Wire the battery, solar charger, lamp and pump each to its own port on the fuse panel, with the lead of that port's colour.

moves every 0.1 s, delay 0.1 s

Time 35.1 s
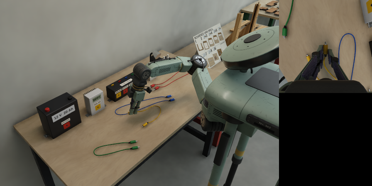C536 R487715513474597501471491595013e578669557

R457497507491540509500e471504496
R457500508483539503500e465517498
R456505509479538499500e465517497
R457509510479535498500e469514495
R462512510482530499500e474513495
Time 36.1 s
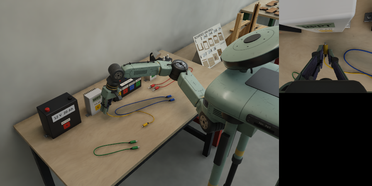C536 R452721520470595493567526570013e555678553

hold
hold
hold
R497500504
R493500508
R491501510
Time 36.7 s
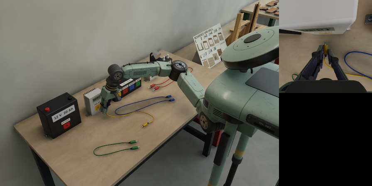C536 R450722522469595493567527569013e554678553

R491501509
R493500507
R494500506
R494500506
R492500507501501500500
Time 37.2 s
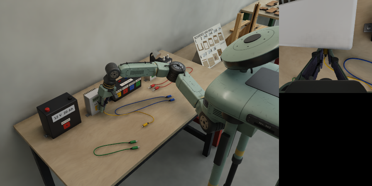C536 R446722526469595493567527570013e552680552

R491500508502501502500e498496498
R490500510503501504500
R491500509503501504500
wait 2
R497500503501501501500
R501500500500501500500
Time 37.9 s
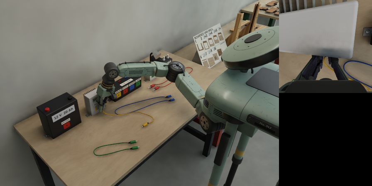C536 R445722527469595494567526570013e550679552

R501499499
R501499499499500500500
hold
hold
R501500500500501500514
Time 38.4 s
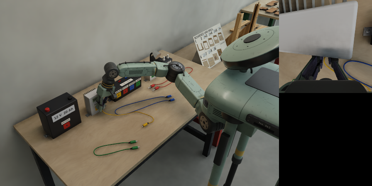C536 R445722527469595493567526570013e550679552

hold
hold
hold
hold
hold
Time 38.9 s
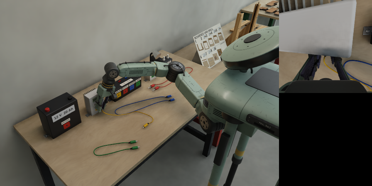C536 R445722527469595494567526569027e551679552

R501499499
R503496498
R507492497
R517486494
R527482490500498500500e520488506
R537481487502493499500e526487507
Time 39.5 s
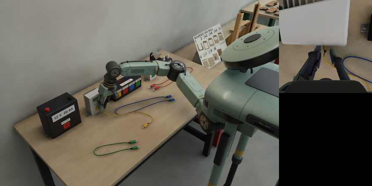C536 R449719525469595494567526569027e554677553

R544485485505488499500e531489508
R550489483511479500500e535490508
R553493482517471501500e536490507
R553498483521465500500e533491504
R553501483522460497500e531494504
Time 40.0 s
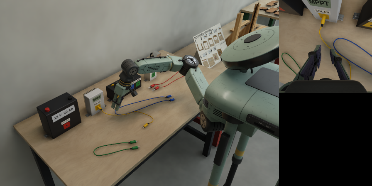C536 R473711517469595500543514589027e571671557

R552503484515456493500e525505505
R549504486505455488500e521516508
R547509487498456488500e519527509
R543512487495460491500
R536515488496467494500
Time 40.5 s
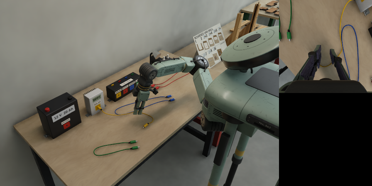C536 R499713509478598498468495595027e585676560

R527516490499476497500
R515514494500486498500
R506510497500494499500
hold
R500501499
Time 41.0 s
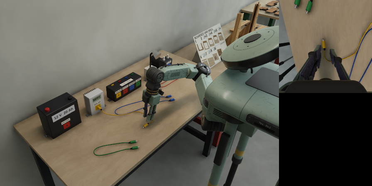C536 R512720505486598489435500576027e590688562

hold
R500500500
R500502500500498500500
R499510497499492500500
R498517495499487500500
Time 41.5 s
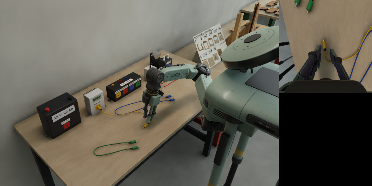C536 R512721504487598488433500574027e590688562

R497519495500490500500e495512501
R498517497e498506500
R499512498
R499507499
hold
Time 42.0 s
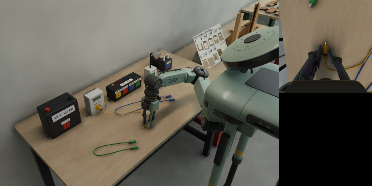C536 R511730503488598486425500566027e588694563

R500501500
hold
hold
R500501500500500500473
hold
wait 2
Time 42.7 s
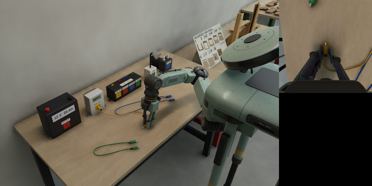C536 R511730502488598486425500566018e587694563

hold
hold
hold
hold
R500497500
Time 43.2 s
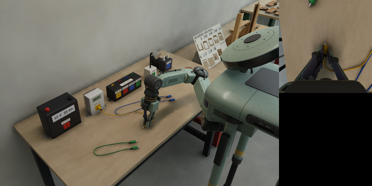C536 R511730503488598486425500566013e588694563

R500493501
R498486504500502500500
R495479509500505500500
R491475516501512499500
R486475525503521500500e502473497
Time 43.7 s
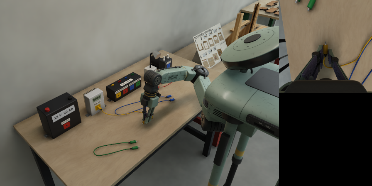C536 R509723505487598487429500570013e587691563

R483478531505530502500e506469496
R481484534508536506500e508470495
R479489536507541509500e508476495
R478494537504542511500e508483496
R476498538498541509500e503491498
